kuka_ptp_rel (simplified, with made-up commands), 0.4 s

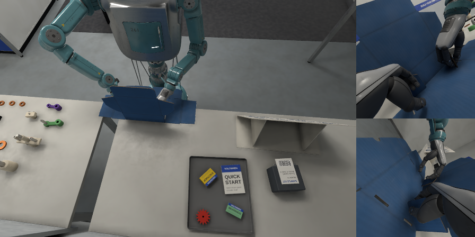R joints 98 24 -141 102 -6 -18 78, 462 -80 839, 32 -5 -95, 23 97 3, 0, tips 19 46 121, 21 59 125, 5 55 123. L joints 2 13 -23 113 11 -44 10, 460 81 862, 32 -27 -91, -87 29 -39, 30, tips 15 -24 124, 21 -68 125, 4 -70 125. Torso joints 350. Base. Camera 965 271 1791, -44 -7 -90, -7 100 -5

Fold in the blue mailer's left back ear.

R: PTP_REL {A1 0.09, A2 -0.04, A3 -0.05, A4 0.22, A5 0.06, A6 -0.22, A7 -0.01}
R: GRIP(0.3)
L: PTP_REL {A1 -4.60, A2 4.71, A3 0.41, A4 3.41, A5 0.28, A6 6.75, A7 -0.12}
L: GRIP(31.4)
L: SET_index({index_x 0.5, index_y -1.3, index_z -0.1})
